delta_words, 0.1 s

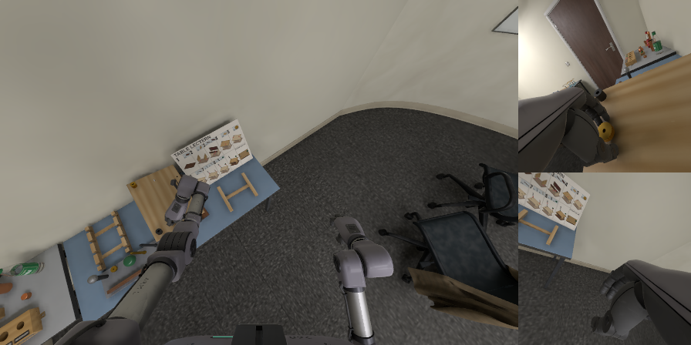R 305 720 54, 12 99 -6, -8 7 99, 40, tips 15 19 124, 23 74 125, 5 74 125, -11 40 66, -27 38 59. L -418 889 138, -20 97 -16, 45 24 86, 40, tips 15 -20 124, 23 -75 125, 5 -74 125, -11 -40 66, -27 -38 59. Base. Head 0 67. Camera 1074, 0 92 39, 100 0 0

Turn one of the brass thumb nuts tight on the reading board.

R right 0 open 1t500500500i500500500m500500500r500500500l500500500 L down 1 cw 1 close 2t500497500i500502500m500503500r500500500l500500500 B500500500 E501500
